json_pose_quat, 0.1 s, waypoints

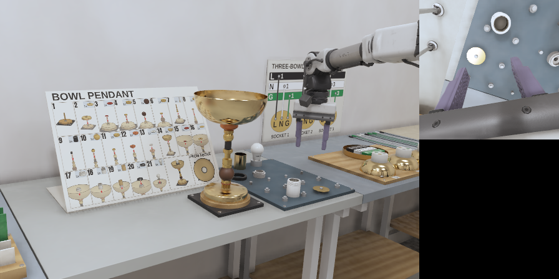R 531 284 147, 0 0 -100, 81 59 0, 60. Base. Camera -248 1183 425, 80 -56 -23, -57 -82 4
{"arm": {"position": [0.531, 0.284, 0.147], "rotation": [0.002, 0.453, 0.892, 0.000], "gripper": 0.060}, "base": [0.000, 0.000, 0.000]}

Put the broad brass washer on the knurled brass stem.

{"arm": {"position": [0.521, 0.245, 0.080], "rotation": [-0.002, 0.454, 0.891, -0.005]}}
